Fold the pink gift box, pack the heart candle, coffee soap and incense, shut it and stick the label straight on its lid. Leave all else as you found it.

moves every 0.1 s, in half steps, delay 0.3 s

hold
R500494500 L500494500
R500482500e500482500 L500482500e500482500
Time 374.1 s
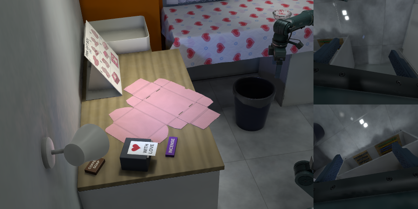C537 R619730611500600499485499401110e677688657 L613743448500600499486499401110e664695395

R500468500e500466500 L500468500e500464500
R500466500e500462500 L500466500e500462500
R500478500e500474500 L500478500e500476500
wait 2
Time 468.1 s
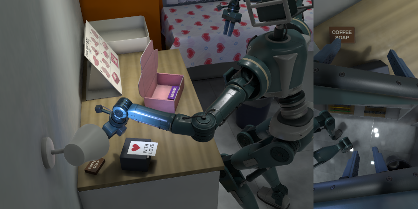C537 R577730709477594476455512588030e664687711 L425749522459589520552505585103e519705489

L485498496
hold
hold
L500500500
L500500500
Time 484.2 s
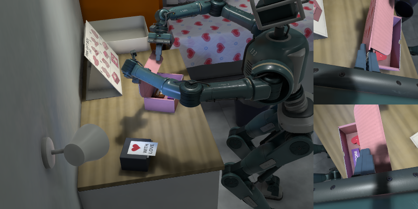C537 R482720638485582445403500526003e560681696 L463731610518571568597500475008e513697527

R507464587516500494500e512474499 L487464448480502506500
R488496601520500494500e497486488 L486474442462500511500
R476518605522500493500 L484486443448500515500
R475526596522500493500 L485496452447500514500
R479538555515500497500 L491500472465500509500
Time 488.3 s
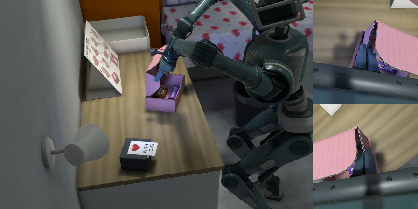C537 R492731653447583519538503593002e571658691 L478731603444582508512498599002e526657531

R523536492512492533500e477552515 L526540492508506533500e469550504
R518534491511494531500e469546501 L521536496510502529500e473544520
R509522492505496518500e479528497 L514524500506502516500
R501510494e493510497 L507512503502502503500
L502506503
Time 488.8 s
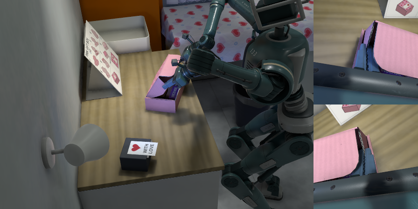C537 R500739651421556523530503595002e567669697 L486739600419555518520498598002e520667531

hold
R498502497501498497514
hold
hold
hold
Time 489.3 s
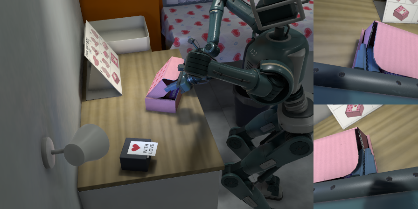C537 R501740651417551524530504595002e566671697 L487741600415550518520497598002e519669532

R502498499
R519488492
R538478489
R547478510
R542482534501498497500
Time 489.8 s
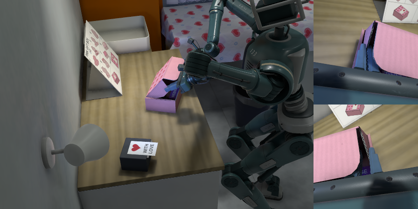C537 R502740650418551524529503596016e566670697 L487741600415550519520497598002e519669532

R525476546508488483500e576486557
R510468541516474466500e589488558
R499458524520466458500e576482538
R495454511522462454500e549466506
R492452503523460451500e526456485
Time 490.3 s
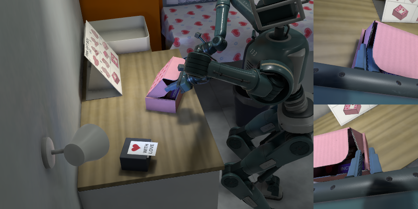C537 R511734656421558520523497597016e582667708 L487741600416550520521496598002e519669532

R493452500522460450540e504462478
R492458496520458451540
R489466488517454453540
R483480475509450456537
R480494466501448458500
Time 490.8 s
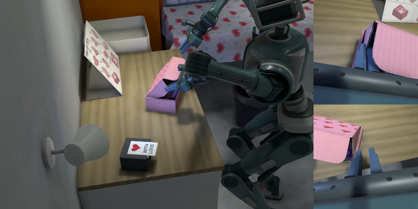C537 R510721658447584510481477595021e587658706 L487741600416550520521497598002e519668532

R476500461497446459500
R475502459495444460500
R475502459495446463500
R475502459495446463500
R476506461496446462500
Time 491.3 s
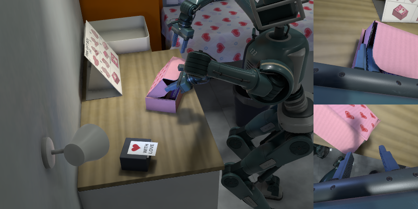C537 R505717650483598496432491572062e571662696 L487741600416550520521497598002e519668532

R476512463495448463500
R482526473497462473500
R490542485497476485500
R495550496
R497548499499498498500 L498504501499500496514
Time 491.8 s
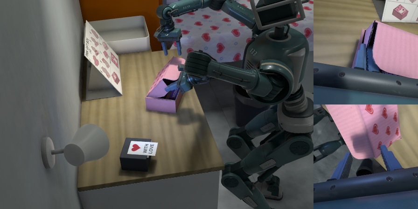C537 R499719639521597492408523531062e553672677 L487741600416550520521497598002e519668532

R499528503
R499510503
R500500500501500502500 L498500501
R500500500 L503498501
L522488493
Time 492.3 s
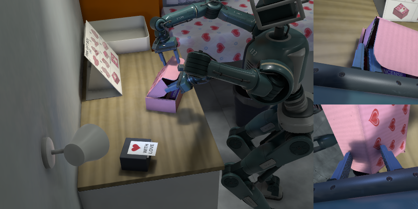C537 R498729638527596493407528524063e551677676 L487742600417552519521496598016e519669531

L538478482
L532478462
L514484445497504499540
L492494445488522493540e527508389
L480502458480542484540e537534360
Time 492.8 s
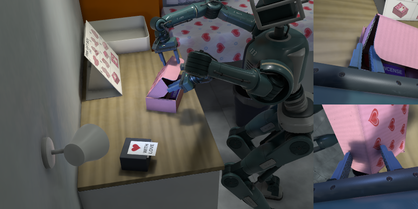C537 R498729638526596493407527524063e551677676 L492739598417552520521496598016e521666527

L477506477475554481540e540540375
R500502500 L481508489473558482533e536528416
R500506500502500506500 L483508497473556482500e526504456
R503510501502500511500 L484508498475554481500e518480488
R504512499503500512500 L484508501477552484500e509474506
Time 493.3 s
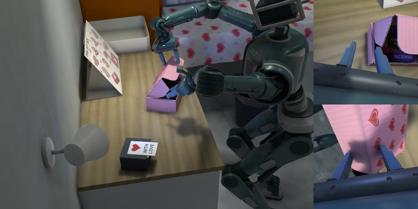C537 R498729638526596493407527524063e551677676 L490739586433566534550507586051e530672498

R503514501503500512500 L485508503480550487500e496500508
R502512499504500509500e511488509 L486512504480552487500e480534506
R500508500502500506500 L487518509478558486500e468544517
L488524518478564486500e461538535
L489528531483566489500
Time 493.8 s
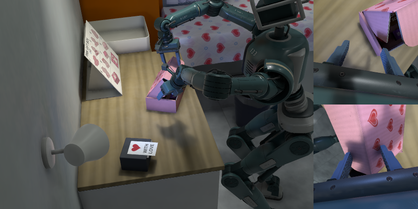C537 R499731638516599496405516525063e554674680 L485741586465583542585511551070e531672498

L488532537487566492500
L488534537490562492500
L493536533494550494500
L498534523496528498500
L502528513500510500500
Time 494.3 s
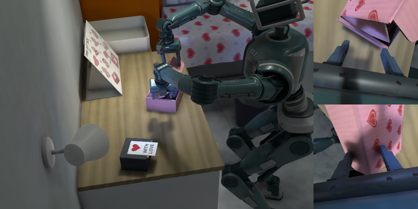C537 R499732638514599496404514525063e554674681 L482749593500593538600503493070e519683512

L501524504
R503504501501500502500 L501522497
R504510499503500508497 L501528494
R506514498503498512509 L503534493
L503534493496500501500
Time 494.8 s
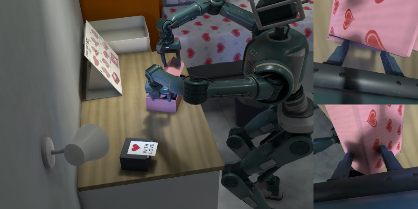C537 R499732638514599496404514525063e554674681 L482755598509593536597500475070e516688517

R500506500501500502500
hold
hold
hold
hold
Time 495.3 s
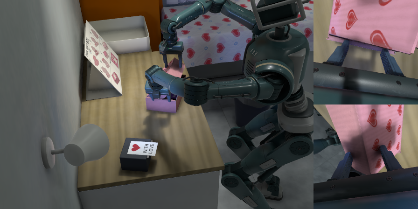C537 R500733638507600498403507525062e556672683 L482755597509593537597500475070e516688516

R503512501502502506500
R508520502504502514500
R511524502504502517500
R507524503504502517500
R498526504503502512500
R491528504504500509500
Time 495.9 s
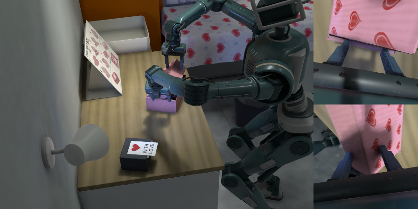C537 R502736638498600500403498526062e558671686 L482755597509592537597500475070e516688516

R486528504503500508500
R489530505503500508500
R495530503503500512500
R498530501505500518500
R502528499507500522500
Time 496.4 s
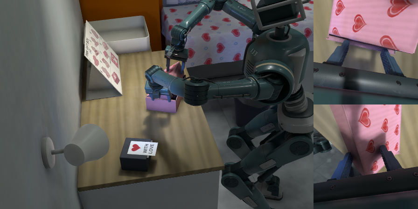C537 R501742638487599503405486527062e559672688 L482755597509592537597500475070e516688516

R506526498506500520507e505484497
R509522496
R511518495499500496509
R516518494495500477500
R514516496491500465500
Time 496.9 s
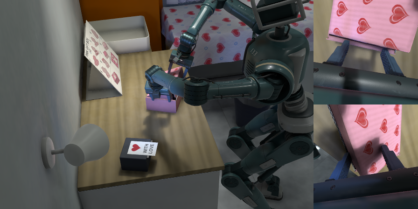C537 R502748638470595508409469526069e561669689 L482755597509592537597500475070e516688516

R512520497491500461500
R509524496490500463500
R505524497495500477500
R502524499498500489500
R500518500
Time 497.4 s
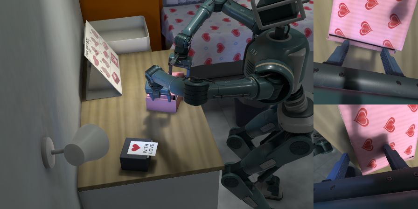C537 R506752637496600501404495527077e557676688 L482755597509592537597500475070e516688516

hold
R500506500
hold
R500504500
R500494500
R498480501 L502530496
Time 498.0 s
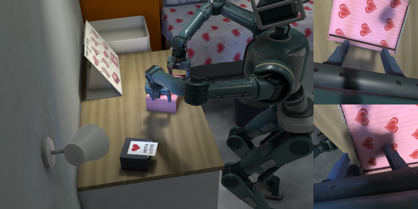C537 R506755637499600500404499527077e556678688 L482755597509592537597500475070e516688516

R493460504499508498500 L501514497
R489450509500518500460 L499492498496500501460
R483458521500538500500 L496468486496500501460
R481472532500556500500 L494446466498500504462e516470473
R478484539500564500500e508486502 L496444433496498512500e531462441
R475490538500566500500 L496454404496496522500e546466414
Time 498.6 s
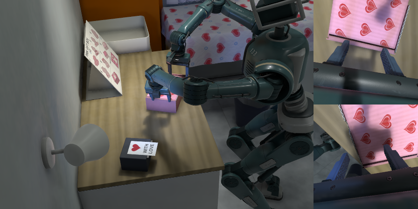C537 R505746639500600500407500536069e558674688 L482754597510593535597499474062e517686516

R476492535501566502500 L497472387494492530500
R477494537501566502500 L499490379493488536500
R476492540501566502500 L500498377491488537500
R477492537500566500500 L499498376491488537500
R477492537500566500500 L499496376492488539500
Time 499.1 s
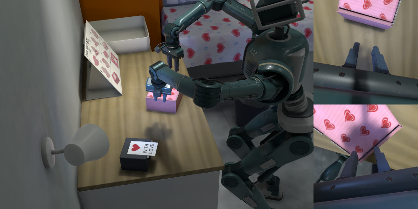C537 R499742648500600500444500583036e559671689 L481742574491595531596517479029e531680493

R477494537501566502500 L498494374492488539500
R475492538501566502500 L498494374492488539500
R478492536501560502500e496496491 L498494374490488540500
R487496520500536500500e499494491 L500496373489486538500
R494498506500512500500e499498496 L501504382492488534500
